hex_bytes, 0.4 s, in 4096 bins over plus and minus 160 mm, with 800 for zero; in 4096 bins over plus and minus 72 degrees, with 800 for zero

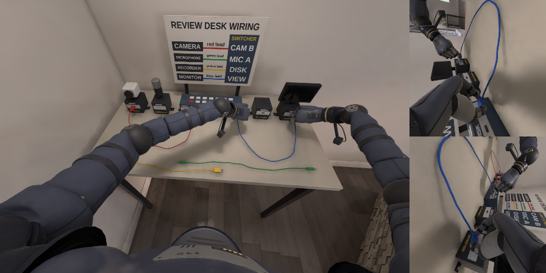R 446 522 524, 6 71 70, -100 2 6, 7, tips 16 31 124, 16 61 125, 7 45 62, -10 43 56, -22 42 51. L 165 523 541, 2 71 71, -99 -8 11, 7, tips 19 -31 124, 15 -61 125, 7 -45 63, -10 -43 56, -22 -42 51. Camera 1428, 0 79 62, 100 0 0

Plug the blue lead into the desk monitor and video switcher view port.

7BE7FD837800800800FFF7F08038038008008008008008008008008008008008007C27FD8387F37F5854FFF7DF8037FF800800800800800800800800800800800800
